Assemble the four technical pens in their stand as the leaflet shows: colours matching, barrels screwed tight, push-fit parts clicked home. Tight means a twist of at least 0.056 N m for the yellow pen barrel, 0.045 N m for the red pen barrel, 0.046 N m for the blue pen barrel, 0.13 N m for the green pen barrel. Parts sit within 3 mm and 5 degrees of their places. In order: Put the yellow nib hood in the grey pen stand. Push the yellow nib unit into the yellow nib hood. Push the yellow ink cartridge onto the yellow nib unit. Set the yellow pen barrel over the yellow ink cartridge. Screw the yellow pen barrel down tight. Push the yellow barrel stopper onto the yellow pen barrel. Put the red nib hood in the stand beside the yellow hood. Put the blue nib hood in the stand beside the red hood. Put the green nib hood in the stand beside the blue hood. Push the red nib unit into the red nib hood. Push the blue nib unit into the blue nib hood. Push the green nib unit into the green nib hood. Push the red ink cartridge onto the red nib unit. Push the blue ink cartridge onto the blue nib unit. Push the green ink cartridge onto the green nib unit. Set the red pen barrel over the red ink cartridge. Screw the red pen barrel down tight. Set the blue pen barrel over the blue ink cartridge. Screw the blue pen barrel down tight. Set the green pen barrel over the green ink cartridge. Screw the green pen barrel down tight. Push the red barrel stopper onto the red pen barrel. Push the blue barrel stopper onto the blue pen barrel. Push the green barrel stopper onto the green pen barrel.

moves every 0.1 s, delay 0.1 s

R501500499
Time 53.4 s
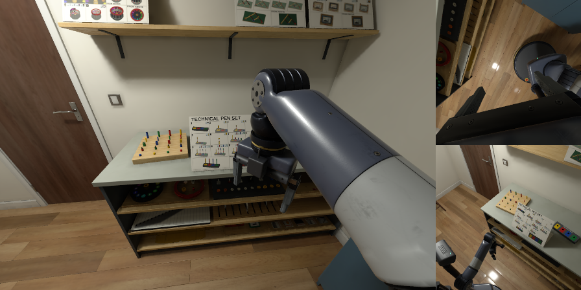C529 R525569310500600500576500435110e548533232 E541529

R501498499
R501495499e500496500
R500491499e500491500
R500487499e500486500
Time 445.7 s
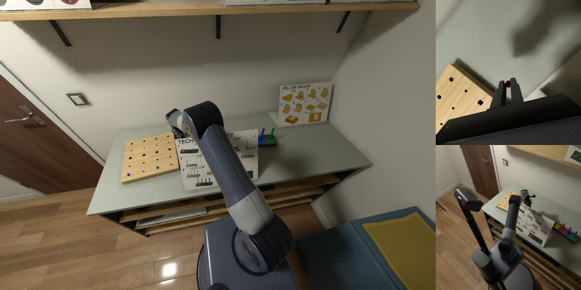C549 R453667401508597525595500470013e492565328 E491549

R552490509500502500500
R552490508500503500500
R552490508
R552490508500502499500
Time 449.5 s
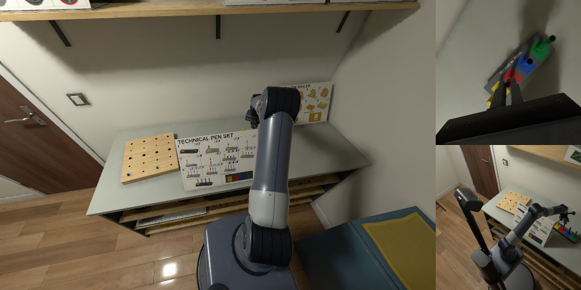C549 R557658422511597523590500456013e543558335 E491549

R500505499
R500506500
R500506499
R500509499499500500500
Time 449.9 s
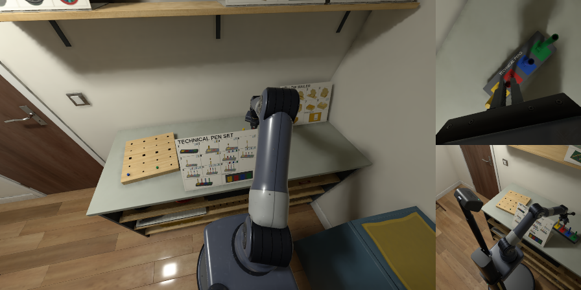C549 R557660422511596524590500456013e543559336 E491549

R501511499
hold
hold
R500505497
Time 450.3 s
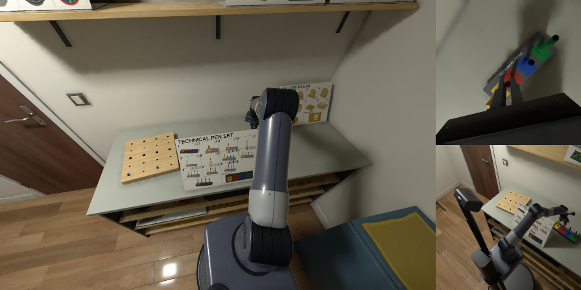C549 R558660423512596524590500456013e543559337 E491549

R499500497
R499497498
R500495499
R500494499
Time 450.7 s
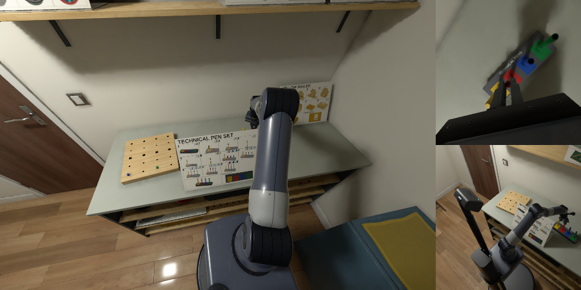C549 R557660422511597523590500456013e543559336 E491549

hold
hold
hold
R501501499
R501503499
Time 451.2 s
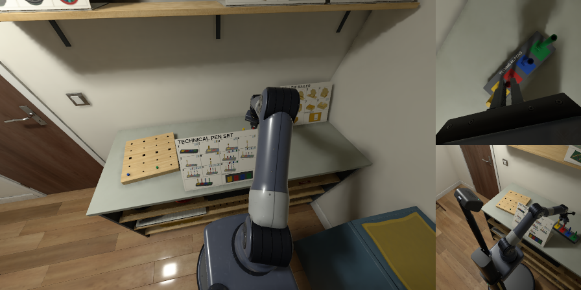C549 R557659422511597523590500456013e543558335 E491549

R500503499
R500502499500500500518
hold
hold
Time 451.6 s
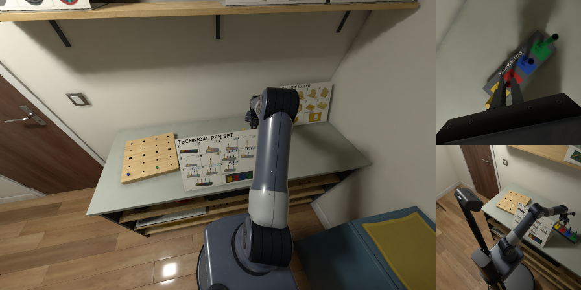C549 R557660422511597523590500456013e543559336 E491549

hold
hold
hold
R500488498
R499477498
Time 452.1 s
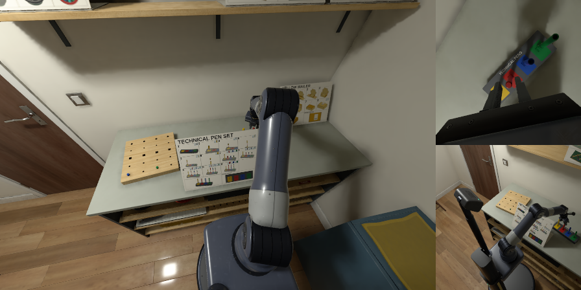C549 R557660422511597523590500456031e543559336 E491549

R494469497
R487468495500498500500
R476471492500496500500
R466478488500495500500
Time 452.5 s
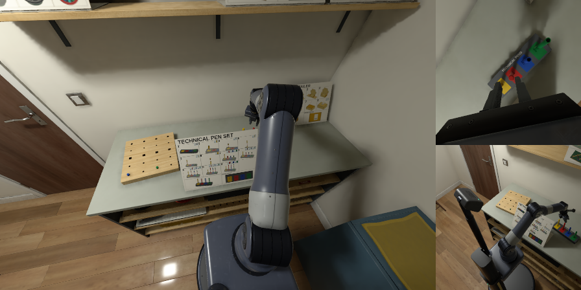C549 R555650421511597523590500457031e541553331 E491549

R457487485500494500500
R451494483500493500500
R450498483500492500500
R449499483500492500500
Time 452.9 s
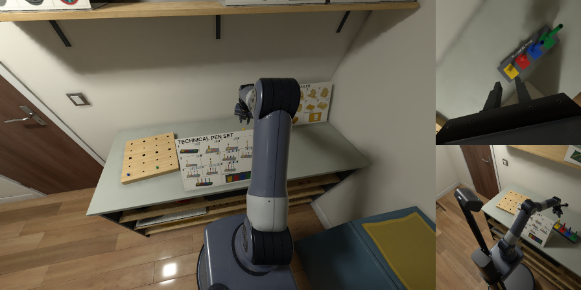C549 R536642415509597524594500466031e533547325 E491549

R449499483500492500500
R450500483500492501500
R450499483500492501500
R450499483500493500500
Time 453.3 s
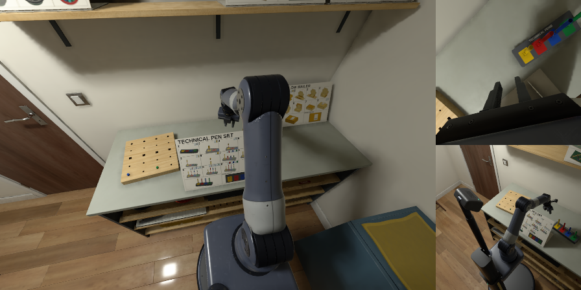C549 R514642407506597525597500478031e524543320 E491549

R449500482500492500500
R450499483500492501500
R450499483500492501500
R449499483499492501500
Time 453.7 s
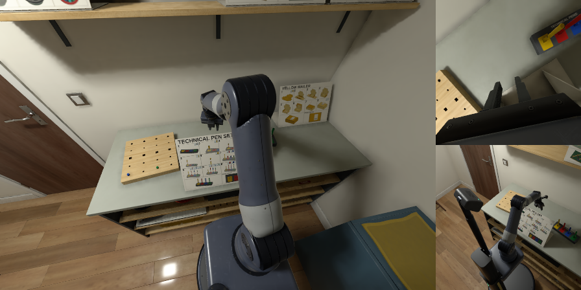C549 R492642400503596526599499489031e516542316 E491549

R450500483499492500500
R450499483500493500500
R450499483500493501500
R450500482500492501500
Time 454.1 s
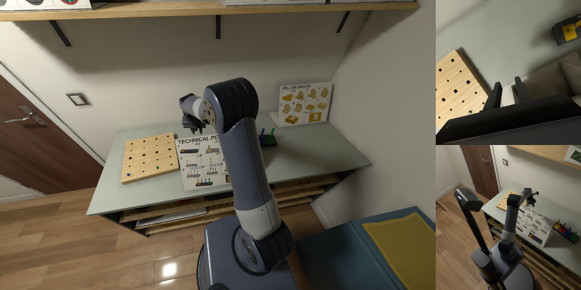C549 R469642392501597526600499501031e506543313 E491549

R450500483500492500500
R450499483500492500500
R450499483500492501500
R450499483500492501500
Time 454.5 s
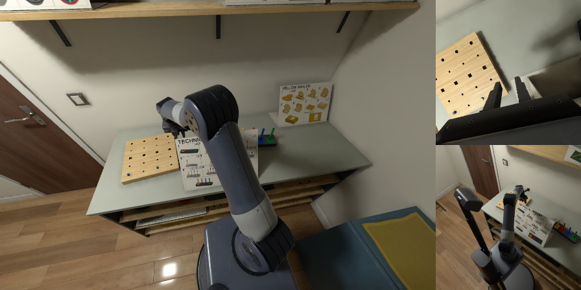C549 R446642385498597525599499513031e497547311 E491549

R450499483500492501500
R451499482500492501500
R451499482500492500500
R451499482500493500500
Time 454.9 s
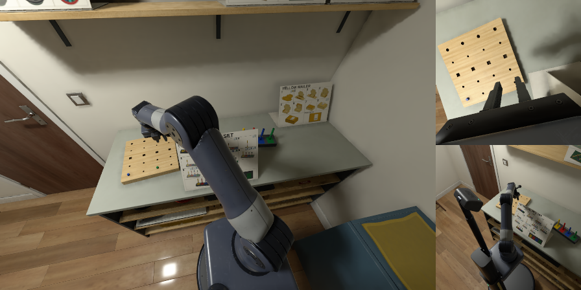C549 R424642377494597525597500525031e486553310 E491549

R450499481500492501500
R450499480500492501500
R451499480500492501500
R453499479500492501500
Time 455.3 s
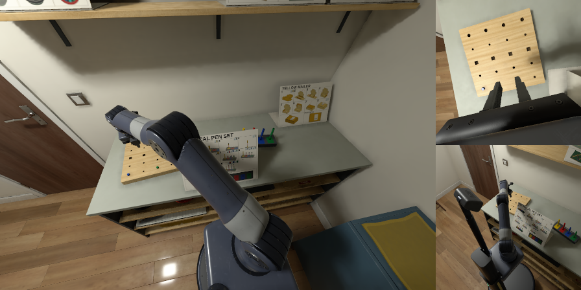C549 R401642368491597524593500536031e474562308 E491549

R454499475500491500500
R457502472500491500500
R468516475500493501500
R479529480500495501500
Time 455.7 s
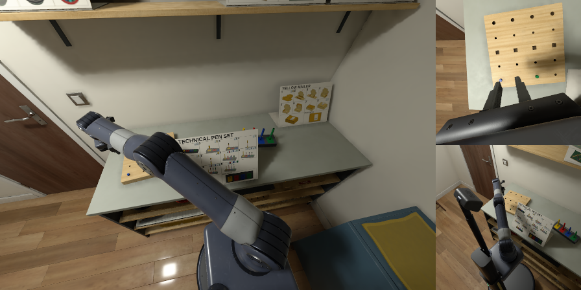C549 R381643357488597522588499548031e462577305 E491549

R488536486501497501500
R493538492501498501500
R497537495
R499537497500499500500
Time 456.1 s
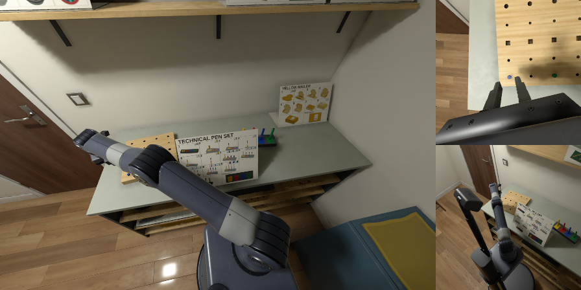C549 R374658351486597522585500553031e458585302 E491549

R500535498
R500532499
R501524499
R501516499
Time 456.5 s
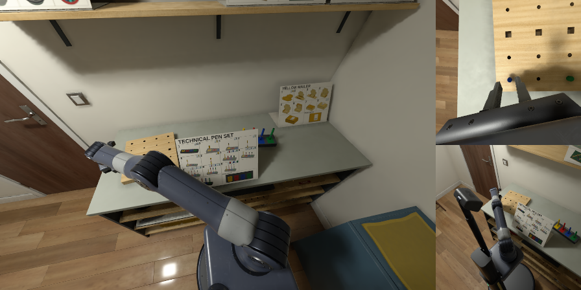C549 R373672350487597522584499553031e455592303 E491549

R501507499
hold
R501499500
hold
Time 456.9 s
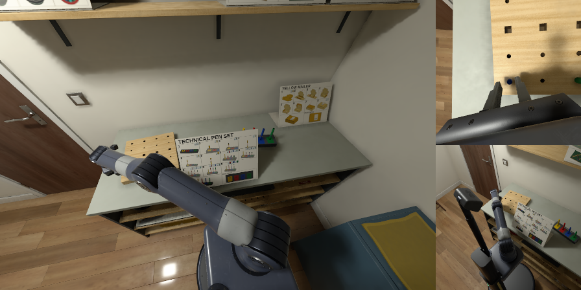C549 R373678350486597522585500553031e455595303 E491549

hold
hold
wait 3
R501506498
R502514498
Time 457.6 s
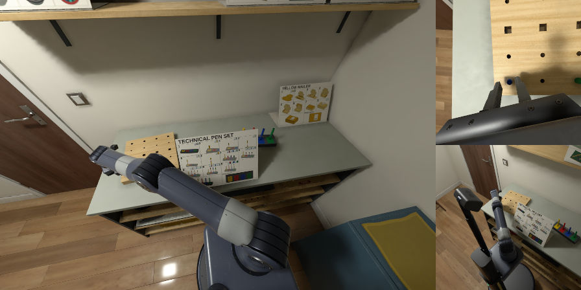C549 R373679350486597522585500553031e455595303 E491549

R502515498
R501509499
hold
R501500500
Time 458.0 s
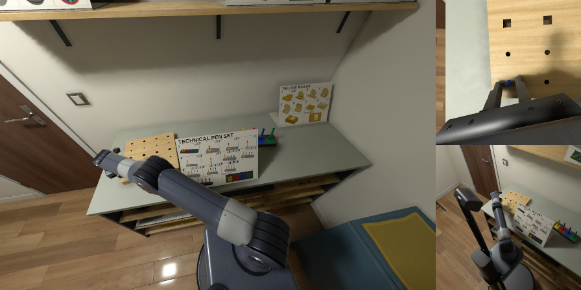C549 R373684350486597522585500553031e454598303 E491549

R501499500500500500470
hold
hold
hold
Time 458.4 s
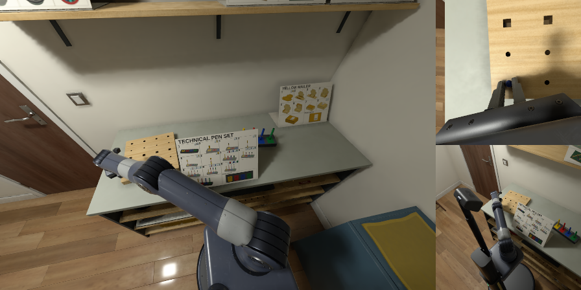C549 R373684350487597522585500553014e454598303 E491549

hold
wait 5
R502499499
hold
R502499500
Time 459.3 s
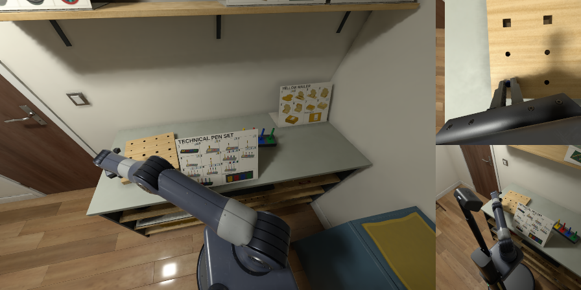C549 R374684350487597522585500553012e454598303 E491549

hold
hold
R501489499
R501478499
R502472500
